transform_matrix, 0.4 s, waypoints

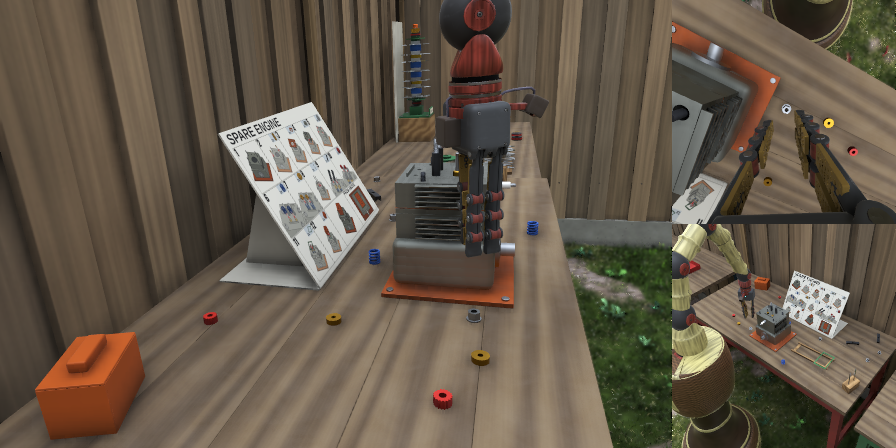R 485 88 128, -2 -1 -100, -49 87 0, 30. Base. Camera 446 755 381, 32 -89 -33, -95 -31 -7
matrix: -0.870 -0.493 -0.020 0.485 -0.493 0.870 -0.008 0.088 0.022 0.003 -1.000 0.128; gripper: 0.030
base: 0.000 0.000 0.000

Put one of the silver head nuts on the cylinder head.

matrix: -0.759 -0.651 -0.011 0.484 -0.651 0.759 -0.003 0.093 0.010 0.005 -1.000 0.024
